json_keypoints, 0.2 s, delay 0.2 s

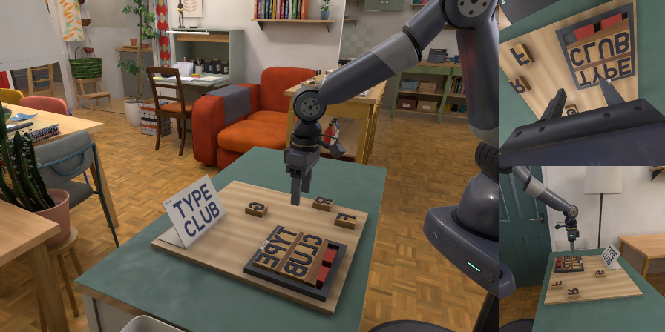R 501 -131 164, 0 0 -100, 63 78 0, 65. Base. Camera 781 550 540, -20 -90 -39, -98 21 2
{"arm": {"points": [501.3, -130.8, 284.2, 474.2, -164.0, 164.3, 527.9, -98.0, 164.1]}, "base": [0.0, 0.0, 0.000]}

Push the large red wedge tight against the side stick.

{"done": true}
